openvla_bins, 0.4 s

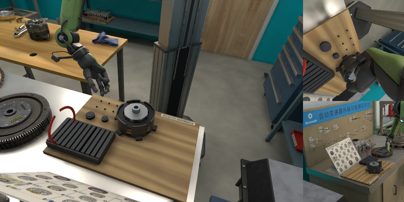R -195 -38 720, 39 85 -36, 44 17 88, 30, tips 15 23 125, 24 67 126, 6 68 125, -10 40 66. Base. Camera 617, 7 -75 -66

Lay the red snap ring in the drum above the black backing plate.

106 133 111 180 196 148 31 128 132 128 128 125 128 128 126 128 128 128 128 128 128 128
